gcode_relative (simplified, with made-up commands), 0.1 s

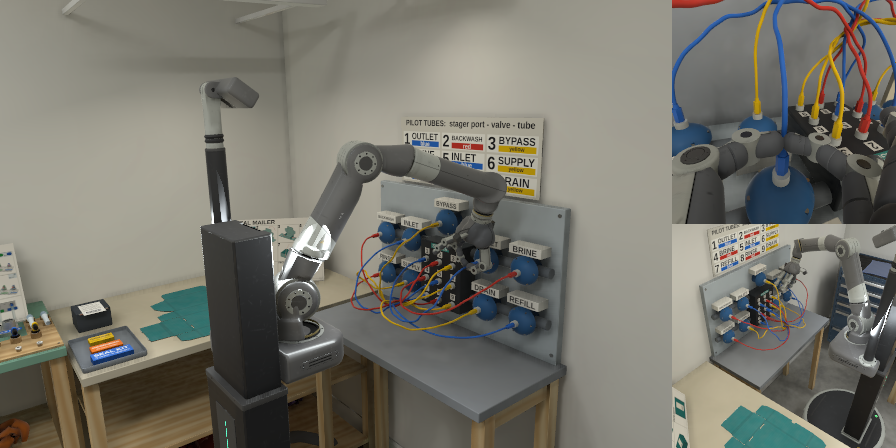R 618 -103 286, 8 34 -94, 0 94 34, 0, tips 0 -12 158, 30 108 169, 0 8 161, -30 107 169. Base. Camera -611 -1155 810, 56 80 -23, 81 -58 -4

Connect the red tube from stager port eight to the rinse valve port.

G91 G1 X3.0 Y0.2 Z0.0
M100 (index) 0.0 -2.4 1.4
M100 (ring) 0.0 -2.5 1.4
